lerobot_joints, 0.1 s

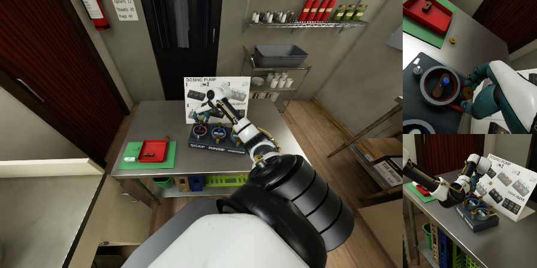R joints 21 43 85 64 -79 -39, 496 -431 105, -1 0 -100, 80 60 -1, 28, tips 13 25 124, 24 69 125, 6 68 125, -10 42 56, -22 42 51. Torso joints 444. Base. Head -40 50. Camera 51 -55 682, 49 -41 -77, -64 -77 0
{"j1.pos": 20.8, "j2.pos": 42.6, "j3.pos": 85.1, "j4.pos": 64.5, "j5.pos": -78.9, "j6.pos": -39.3, "grip.pos": 30, "thumb_x.pos": 13.4, "thumb_y.pos": 24.7, "thumb_z.pos": 124.2, "index_x.pos": 23.8, "index_y.pos": 68.6, "index_z.pos": 125.1, "middle_x.pos": 6.0, "middle_y.pos": 67.6, "middle_z.pos": 125.0, "ring_x.pos": -10.1, "ring_y.pos": 42.4, "ring_z.pos": 56.1, "little_x.pos": -22.0, "little_y.pos": 41.6, "little_z.pos": 51.1, "t1.pos": 444.0, "forward.pos": 0.0, "left.pos": 0.0, "turn_left.pos": 0.0, "pan.pos": -40.0, "tilt.pos": 49.9}

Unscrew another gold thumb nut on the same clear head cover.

{"j1.pos": 13.5, "j2.pos": 41.2, "j3.pos": 95.0, "j4.pos": 47.8, "j5.pos": -71.1, "j6.pos": -9.8, "grip.pos": 35, "thumb_x.pos": 14.2, "thumb_y.pos": 22.5, "thumb_z.pos": 124.2, "index_x.pos": 23.8, "index_y.pos": 69.9, "index_z.pos": 125.0, "middle_x.pos": 6.0, "middle_y.pos": 71.6, "middle_z.pos": 125.0, "ring_x.pos": -10.1, "ring_y.pos": 40.4, "ring_z.pos": 63.1, "little_x.pos": -22.0, "little_y.pos": 40.6, "little_z.pos": 55.1, "t1.pos": 444.1, "forward.pos": 0.0, "left.pos": -0.1, "turn_left.pos": 0.0, "pan.pos": -40.0, "tilt.pos": 49.9}
